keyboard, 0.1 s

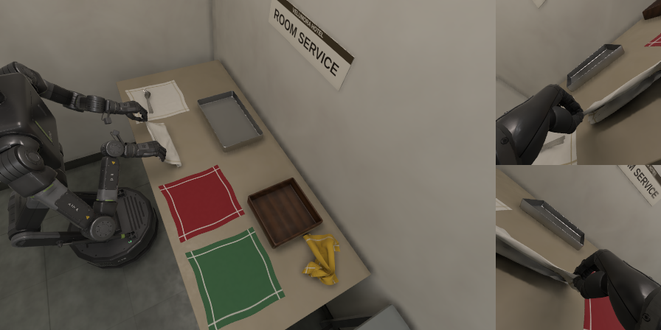R -335 979 701, 29 94 15, 84 -33 42, 0, tips 17 49 121, 21 59 126, 4 53 124, -12 50 122, -27 52 109. L -455 966 907, 31 94 15, -84 34 -42, 0, tips 16 -48 121, 17 -58 126, 4 -53 124, -13 -49 122, -27 -51 110. Base. Camera 1875, 7 82 56, 100 -8 0

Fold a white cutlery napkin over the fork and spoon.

R> a5 f5 s2 l1 little 0 -1 0 L> a5 f7 s3 l1
